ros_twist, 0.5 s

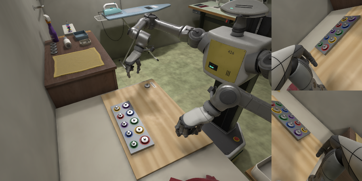R 560 -316 125, 0 0 -100, 100 8 0, 36, tips 13 15 134, 16 87 136, 7 47 80, -11 44 71. L 621 214 126, 0 0 -100, -91 42 0, 36, tips 13 -15 134, 17 -87 135, 7 -47 80, -11 -43 71. Base. Camera 1003 483 713, -38 -68 -62, -84 53 -7

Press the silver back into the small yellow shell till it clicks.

finished: true
